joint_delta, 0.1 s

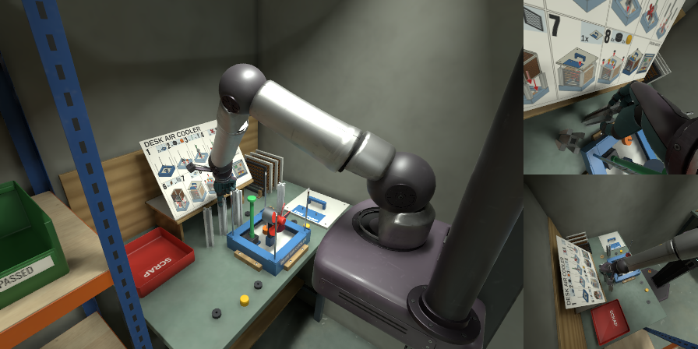R joints -17 66 -29 82 -9 14 68, 661 -91 164, 0 5 -100, 63 -78 -4, 23, tips 15 21 125, 16 74 125, 6 43 75, -10 40 66, -21 39 60. Torso joints 922. Base. Camera -20 521 735, 55 -70 -46, -78 -63 1

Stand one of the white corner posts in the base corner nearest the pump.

R500500500500500500500494t500505500i500497500m500500500r500500500l500500500
